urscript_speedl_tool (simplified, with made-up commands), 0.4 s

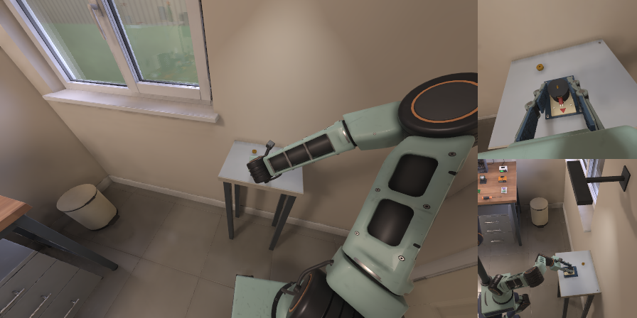R 113 521 542, 17 62 77, 98 -1 -21, 46. Base. Camera 585, 0 68 73, 100 0 0

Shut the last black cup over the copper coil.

speedl(in_tool([-0.013, 0.000, 0.010, 0.00, 0.00, 0.00]), a=5)
rq_move(184)
set_base([0.000, 0.000, 0.000])
